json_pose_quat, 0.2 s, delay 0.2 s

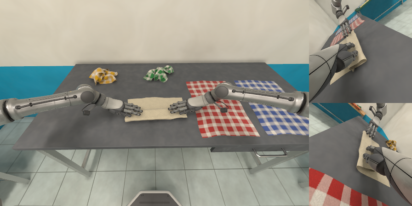R 557 -197 804, 1 11 -99, 8 99 11, 40, tips 31 105 101, 29 155 105, 5 167 108, -19 156 105. L 541 187 803, 0 -11 -99, -9 99 -11, 40, tips 31 -105 101, 29 -155 105, 6 -168 107, -19 -156 105. Base. Head 0 48. Camera 133 0 1386, 67 0 -75, 0 -100 0
{"right": {"position": [0.557, -0.197, 0.804], "rotation": [0.004, 0.040, 0.998, 0.057], "gripper": 0.040, "thumb": [0.031, 0.105, 0.101], "index": [0.029, 0.155, 0.105], "middle": [0.005, 0.167, 0.108], "ring": [-0.019, 0.156, 0.105]}, "left": {"position": [0.541, 0.187, 0.803], "rotation": [0.001, 0.046, -0.997, 0.055], "gripper": 0.040, "thumb": [0.031, -0.105, 0.101], "index": [0.029, -0.155, 0.105], "middle": [0.006, -0.168, 0.107], "ring": [-0.019, -0.156, 0.105]}, "base": [0.000, 0.000, 0.000], "head": [0.001, 0.838]}

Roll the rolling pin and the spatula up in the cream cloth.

{"right": {"position": [0.592, -0.197, 0.804], "rotation": [0.003, 0.040, 0.998, 0.053], "gripper": 0.038, "thumb": [0.030, 0.105, 0.101], "middle": [0.004, 0.164, 0.111], "ring": [-0.019, 0.156, 0.106]}, "left": {"position": [0.578, 0.187, 0.802], "rotation": [0.001, 0.047, -0.998, 0.052], "gripper": 0.039, "middle": [0.004, -0.164, 0.112], "ring": [-0.019, -0.156, 0.106]}, "head": [-0.001, 0.837]}
